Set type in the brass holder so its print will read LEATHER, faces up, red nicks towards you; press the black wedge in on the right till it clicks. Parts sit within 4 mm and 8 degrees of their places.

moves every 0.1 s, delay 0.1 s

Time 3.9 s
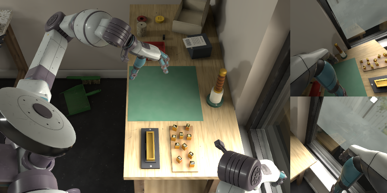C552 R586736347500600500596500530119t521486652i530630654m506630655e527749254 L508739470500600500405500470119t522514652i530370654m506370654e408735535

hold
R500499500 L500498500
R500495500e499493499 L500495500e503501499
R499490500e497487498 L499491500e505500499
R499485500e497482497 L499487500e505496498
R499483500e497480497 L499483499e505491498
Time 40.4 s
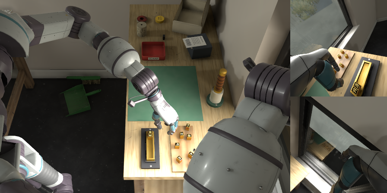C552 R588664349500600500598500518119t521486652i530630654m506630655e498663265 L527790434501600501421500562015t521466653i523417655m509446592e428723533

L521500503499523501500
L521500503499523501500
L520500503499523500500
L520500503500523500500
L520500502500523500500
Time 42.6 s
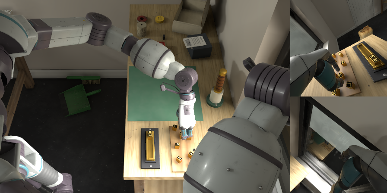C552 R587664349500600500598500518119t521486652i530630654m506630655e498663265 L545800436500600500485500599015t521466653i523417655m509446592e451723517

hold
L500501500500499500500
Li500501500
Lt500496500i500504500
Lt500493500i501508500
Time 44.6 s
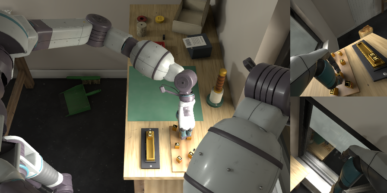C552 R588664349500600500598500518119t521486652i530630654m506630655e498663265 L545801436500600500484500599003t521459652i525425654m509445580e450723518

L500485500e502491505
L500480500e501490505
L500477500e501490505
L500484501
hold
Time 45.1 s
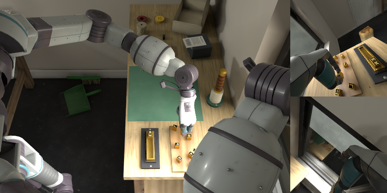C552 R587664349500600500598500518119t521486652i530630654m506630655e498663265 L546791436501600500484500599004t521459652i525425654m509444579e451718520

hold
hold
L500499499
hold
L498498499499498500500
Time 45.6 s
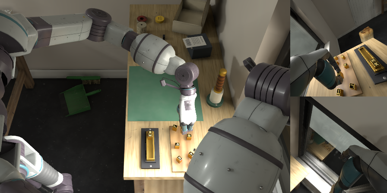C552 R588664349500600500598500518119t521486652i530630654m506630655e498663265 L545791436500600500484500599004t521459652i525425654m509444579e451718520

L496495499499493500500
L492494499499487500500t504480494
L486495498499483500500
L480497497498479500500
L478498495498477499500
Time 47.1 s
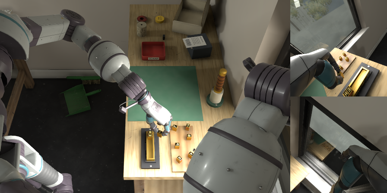C552 R587664349500600500598500518119t521486652i530630654m506630655e498663265 L518788429509599495406510532004t522459652i525425654m509444579e415734531

L480505495500477498500
L483507496501480498500
L488510497501484499500
L494512498501488499500
L498514499501492500500
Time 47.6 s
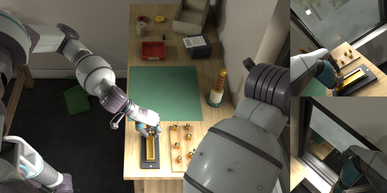C552 R587664349500600500598500518119t521486652i530630654m506630655e498663265 L509790427514599498401514496004t522459652i525425654m509444579e409746523

L499513499
L500509500
L500505500501500500500
hold
hold
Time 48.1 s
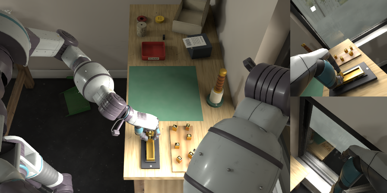C552 R588664349500600500598500518119t521486652i530630654m506630655e498663265 L509795427514599500401514492004t522459652i525425654m509444579e409748521

hold
L499501502
L499502504
L499503503
L499504501
L499503500500500502500
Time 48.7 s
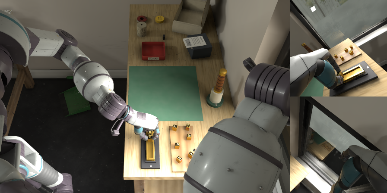C552 R588664349500600500598500518119t521486652i530630654m506630655e498663265 L508796428514599500401514492004t522459652i525425654m509444579e408748521

L500502500500500504500
L502502500500500506500e512497499
L503503500500500508500
L502504500500500507500
L502504501500500504500
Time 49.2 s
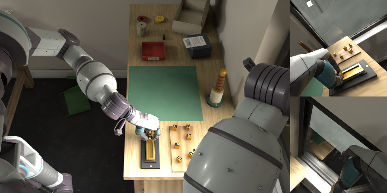C552 R588664349500600500598500518119t521486652i530630654m506630655e498663265 L509798428505600500400505491004t522458652i525424655m509444579e412747521

L501502501500500502500
L500500501
L500500502
L500500502
hold
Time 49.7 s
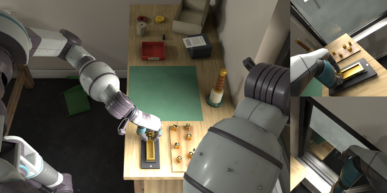C552 R587664349500600500598500518119t521486652i530630654m506630655e498663265 L509799428502600500400502491004t523459652i525424655m509444579e413747521

hold
hold
L500500501t503485495i502516495
Lt501495499i501505499
Lt500501500i500499500
hold
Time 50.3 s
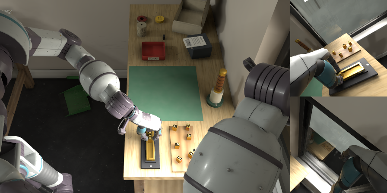C552 R587664349500600500598500518119t521486652i530630654m506630655e498663265 L509799429502600500400502491005t523459653i525424655m509444579e413747521

Lt500501500
L500500500i500500499
Lt500502500i500497500
Lt500504500i500496500
hold
Lt499503500i499498500m500501506
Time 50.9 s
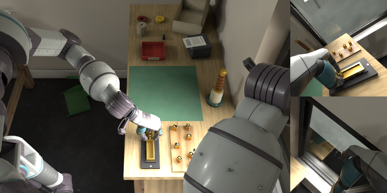C552 R587664349500600500598500518119t521486652i530630654m506630655e498663265 L509799429502600500400502491011t523464653i525419655m509444579e413747521

Lt499502500m500500507
Li499499500m500500507
L500499500i499499500m500500507
L500496500m499501506
L500493500t499501500m499500503
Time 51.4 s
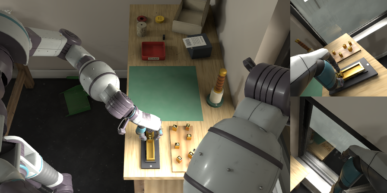C552 R588664349500600500598500518119t521486652i530630654m506630655e498663265 L509799429502600500400502491014t522466653i523417655m509445590e413747521

L502487501m500500502
L504482502500499500500
L508481503500494500500
L511482504500488501500m500500501e515503491
L515483505500484501500
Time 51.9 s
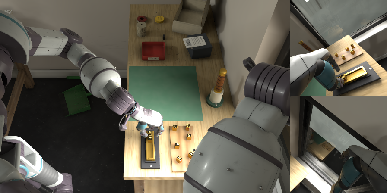C552 R587664349500600500598500518119t521486652i530630654m506630655e498663265 L511791430502600500401502485015t521467653i523417655m509446592e417747520

L519483507501482500500
L521487508501481501500
L523489509501481501500
L524492509501481500500
L525495509501480500500e522506478
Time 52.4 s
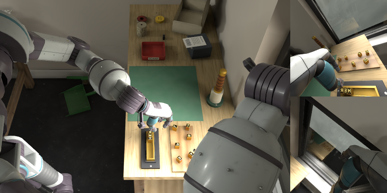C552 R588664349500600500598500518119t521486652i530630654m506630655e498663265 L522783434501600500411501454015t521467653i523417655m509446593e427751509

L525498510501480500500e523505478
L526499509501481500500
L525502509500481501500
L526501510500481500500
L525503510501481500500
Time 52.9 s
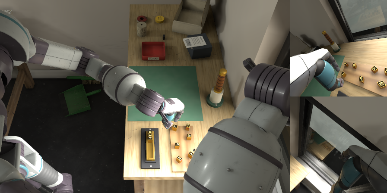C552 R588664349500600500598500518119t521486652i530630654m506630655e498663265 L535782439500600499433500426015t521467653i523417655m509446593e438754497

L524506510501480500500
L523510508501480500500e519501476
L522513508501481500500
L519514507501483500500
L514516505500485500500e515495489
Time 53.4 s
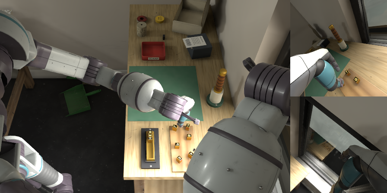C552 R588664349500600500598500518119t521486652i530630654m506630655e498663265 L547787443500600500463500407015t521467653i523417655m509446593e447756484

L509515503500489500500e515489500
L507512503501492499500e512489504
L503511502500495499500e506495501
L501510501
L501506500500500500500
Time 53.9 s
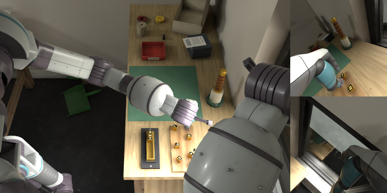C552 R588664349500600500598500518119t521486652i530630654m506630655e498663265 L551794445500600500479500402015t521467653i523417655m509446593e451752484

hold
hold
hold
L501504502500501500500
L503509503
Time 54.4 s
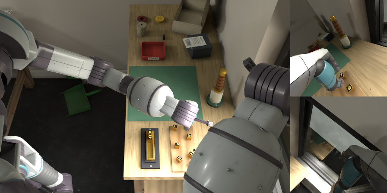C552 R588664349500600500598500518119t521486652i530630654m506630655e498663265 L552796445500600500478500403015t521467653i523417655m509446593e451752484

L502512502
L501512501
L500510500
L500508500
L500505500
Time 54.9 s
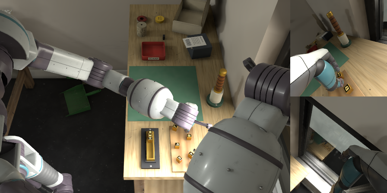C552 R588664349500600500598500518119t521486652i530630654m506630655e498663265 L552801446500600500477500403015t521467653i523417655m509446593e450754483

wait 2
Lt500499500i500501500
Lt500496500i500504500
Lt500492500i500507500
Lt500490500i501510500
Lt500498500i500502500
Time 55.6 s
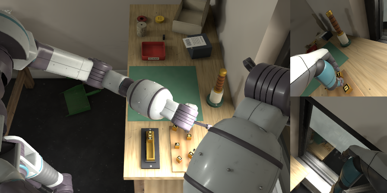C552 R588664349500600500598500518119t521486652i530630654m506630655e498663265 L552802446500600500477500403007t521461653i523422655m509446593e450754483

Lt501493497i501508497m500500497
Lt502484494i503516493m500501496
Lt503480493i504520492m500501496
Li503519493m500500496
Lt502480493i503519493m500500496
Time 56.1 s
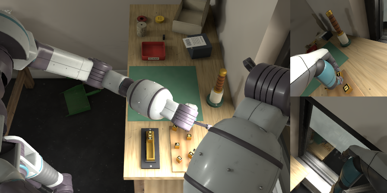C552 R588664349500600500598500518119t521486652i530630654m506630655e498663265 L552802446500600500477500403003t521459652i525425654m509446589e450754483

Lm500500496
Lm500500496
hold
Lm500500496
L500499500
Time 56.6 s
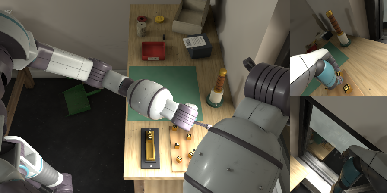C552 R588664349500600500598500518119t521486652i530630654m506630655e498663265 L552802446500600500477500403003t521459652i524425654m509446583e450754483

L500497500
L500493500t503481494m500499498
L500489500
L500485500
L500480500e505493505
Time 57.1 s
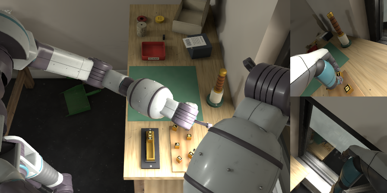C552 R588664349500600500598500518119t521486652i530630654m506630655e498663265 L552798446500600500477500403004t521459652i524425654m509445579e451753484

L500477500
L500484500
hold
hold
hold
